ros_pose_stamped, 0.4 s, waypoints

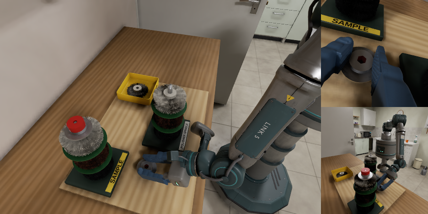R 669 360 899, 86 -21 -47, -23 -97 2, 34. Camera 604 626 1443, 7 -67 -74, -99 -11 1
pose: {position: {x: 0.6687, y: 0.3599, z: 0.8991}, orientation: {x: 0.853, y: -0.092, z: 0.509, w: 0.068}}
gripper: {position: 0.0337}

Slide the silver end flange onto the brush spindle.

pose: {position: {x: 0.6675, y: 0.3511, z: 0.9551}, orientation: {x: 0.854, y: -0.086, z: 0.508, w: 0.066}}
gripper: {position: 0.0258}
